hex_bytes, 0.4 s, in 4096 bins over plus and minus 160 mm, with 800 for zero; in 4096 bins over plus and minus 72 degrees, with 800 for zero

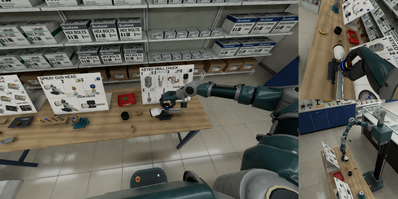R 118 561 379, 0 100 -1, -92 1 39, 37, tips 15 20 124, 25 72 125, 6 73 125, -10 42 56, -22 42 51. Base. Head -8 52. Camera 705, 0 79 61, 100 0 0

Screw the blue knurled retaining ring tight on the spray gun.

8128067FD7F4802AB7C328008008007FF8118018028068028068127FB800800800800800800800800
